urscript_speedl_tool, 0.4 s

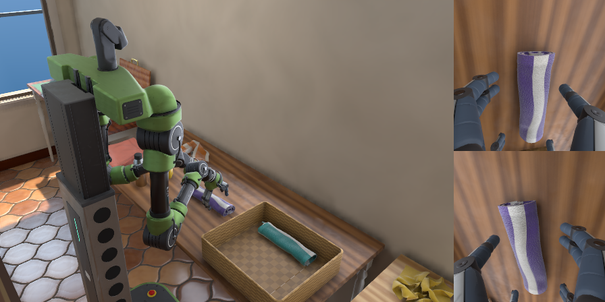R -34 1050 1432, 13 98 12, -75 18 -64, 98, tips 0 -58 145, 12 57 147, -12 57 146. L -141 1051 1544, 13 98 12, 74 -18 65, 98, tips 0 58 146, 12 -57 147, -12 -57 146. Base. Camera 1920, 0 48 88, 100 -1 0

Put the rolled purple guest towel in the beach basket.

speedl(in_tool([-0.005, -0.041, -0.003, -0.21, 0.00, 0.00]), a=5) # right
rq_move(57) # right
set_thumb([0.000, 0.000, 0.000]) # right
set_index([0.000, 0.000, 0.000]) # right
set_middle([0.000, 0.000, 0.000]) # right
speedl(in_tool([-0.005, 0.039, -0.003, 0.21, 0.00, -0.03]), a=5) # left
rq_move(58) # left
set_thumb([0.000, 0.000, 0.000]) # left
set_index([0.000, 0.000, 0.000]) # left
set_middle([0.000, 0.000, 0.000]) # left
set_base([0.000, 0.000, 0.000])
